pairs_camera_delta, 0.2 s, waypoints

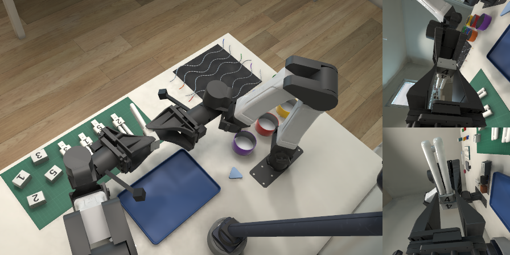R -105 6 913, -74 49 -46, -11 58 80, 38. L -100 44 887, 68 -56 47, -9 57 82, 39. Camera 965, 12 -53 -84

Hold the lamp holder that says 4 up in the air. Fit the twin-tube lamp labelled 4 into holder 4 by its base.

R: position x=+0 y=+0 z=-1 rotation rx=+0.1 ry=-0.2 rz=+0.0 grip=+16 | L: position x=+0 y=+0 z=+0 grip=-10
